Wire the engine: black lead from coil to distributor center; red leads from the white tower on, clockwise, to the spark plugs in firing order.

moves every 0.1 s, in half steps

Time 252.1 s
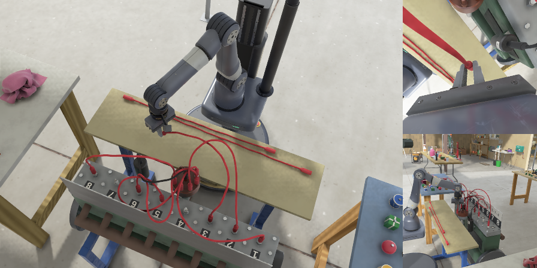C560 R475819429508599492427500432016e528736491

R532502433472496475500
R532502433473496474500
R530500432473494474500
R523500431473494474500
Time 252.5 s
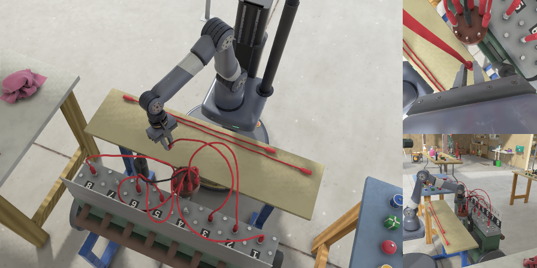C560 R482819414527593473429500429016e523738486

R516502433473494474500
R511504436476496475500
R506510439480496477500
R507512452485496483500
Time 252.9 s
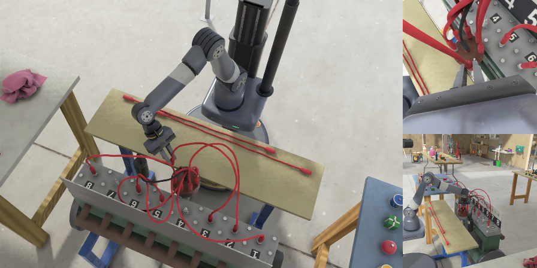C560 R485820400544580459432500426016e515743479

R514508469492498491500
R515502482496500498500
hold
hold
